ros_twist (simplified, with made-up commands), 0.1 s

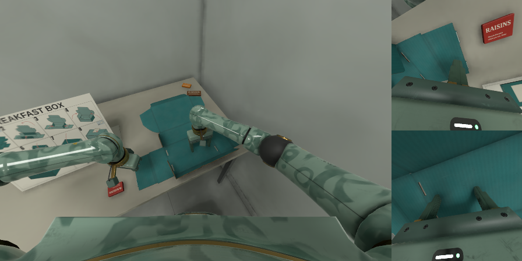R 449 -25 16, -15 -5 -99, -35 94 0, 80. L 323 264 55, 5 -3 -100, 14 99 -3, 0. Base. Head 0 54. Camera 127 0 611, 58 0 -81, 0 -100 0

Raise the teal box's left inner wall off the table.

right_twist: {linear: {x: 0.000, y: 0.000, z: 0.000}, angular: {x: 0.00, y: 0.00, z: 0.00}}
right_gripper: {position: 0.080}
left_twist: {linear: {x: -0.033, y: 0.064, z: -0.011}, angular: {x: 0.07, y: 0.10, z: 0.69}}
left_gripper: {position: 0.000}
cmd_vel: {linear: {x: 0.000, y: 0.000}, angular: {z: 0.00}}
head: {pan: 0.00, tilt: 0.00}
